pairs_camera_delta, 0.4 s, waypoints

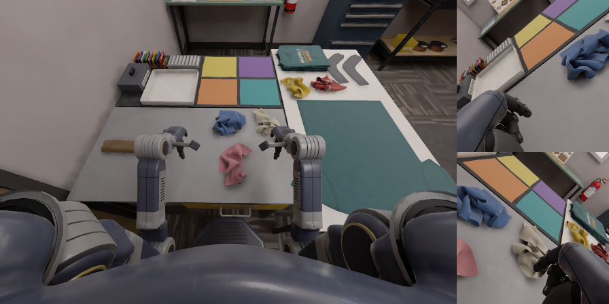R 188 -28 648, 0 41 91, -2 -91 41, 60, tips 15 -6 124, 15 95 126, 6 43 74, -10 40 66, -21 39 60. L -183 -27 648, 0 42 91, -1 91 -42, 59, tips 15 3 125, 15 -99 125, 6 -43 75, -10 -40 66, -21 -39 60. Base. Head 0 60. Camera 1460, 0 -50 -87

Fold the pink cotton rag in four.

R: position x=-17 y=-6 z=+18 rotation rx=-0.9 ry=-4.5 rz=-8.9 grip=-30 thumb thumb_x=+0 thumb_y=+22 thumb_z=+0 index index_x=+0 index_y=-20 index_z=+0 middle middle_x=+0 middle_y=+0 middle_z=+1 ring ring_x=+0 ring_y=+0 ring_z=+0 little little_x=+0 little_y=+0 little_z=+0 | L: position x=+28 y=+11 z=+9 rotation rx=-0.7 ry=+0.0 rz=+0.0 grip=-31 thumb thumb_x=+0 thumb_y=-22 thumb_z=+0 index index_x=+0 index_y=+21 index_z=+0 middle middle_x=+0 middle_y=+0 middle_z=+1 ring ring_x=+0 ring_y=+0 ring_z=+0 little little_x=+1 little_y=+0 little_z=+0 | base forward=+0 left=+0 turn_left=+0.0 | head pan=+0.1 tilt=+0.0
